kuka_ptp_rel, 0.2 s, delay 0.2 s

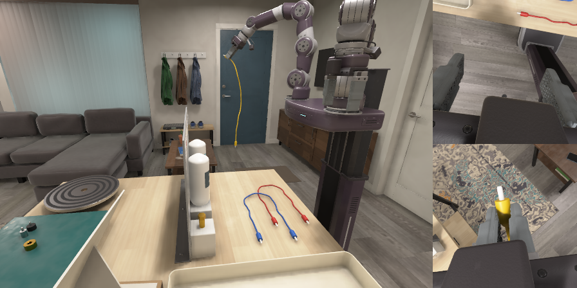R joints 43 -7 7 101 12 39 -18, 397 -464 632, 56 -35 -75, -53 -85 0, 15. L joints 50 2 -6 132 0 52 -50, 227 391 455, 0 0 -100, 0 -100 0, 94. Torso joints 928. Base. Camera 632 938 540, -10 -94 -33, -99 11 -1

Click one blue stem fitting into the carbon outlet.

R: GRIP(0.0)
